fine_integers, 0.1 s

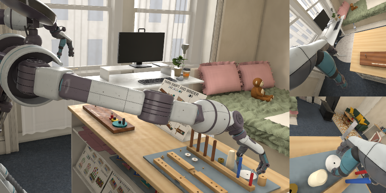R 912 -619 50, -1 0 -100, 69 -73 -1, 66, tips 22 15 153, 34 101 155, 9 101 155. L 454 576 382, 0 0 -100, -82 -57 0, 119, tips 21 14 152, 30 -130 154, 6 -130 154. Base. Camera -233 -1396 755, 54 79 -29, 84 -54 7
91162,-61913,4995,-29159,-11583,97,6560,2158,1506,15295,3362,10122,15505,905,10092,15456,45368,57592,38163,27800,-14585,2,11900,2149,1370,15189,2992,-12970,15356,581,-13022,15446,0,0,0

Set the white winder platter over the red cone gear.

91204,-61847,3906,-29246,-11483,-4,6625,2117,1414,15350,3358,10125,15502,909,10095,15451,45348,57596,38213,27799,-14583,15,11900,2149,1369,15189,2992,-12971,15356,581,-13022,15446,3,-11,-1
